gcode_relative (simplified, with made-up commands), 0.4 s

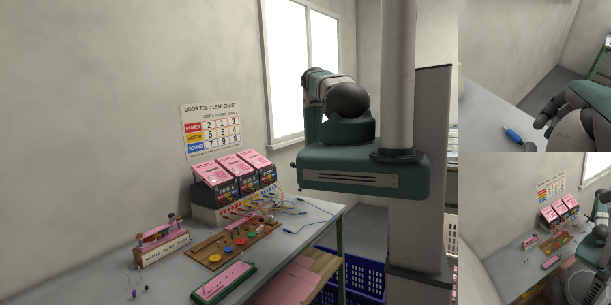R 359 -455 74, 45 0 -89, -3 -100 -1, 10, tips 18 29 106, 18 65 108, 6 43 74. Camera -76 733 527, 58 -79 -18, -81 -57 -10

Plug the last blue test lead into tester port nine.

G91 G1 X0.7 Y-0.7 Z-2.0 A-0.1 B-0.9 C-0.3 S10.5
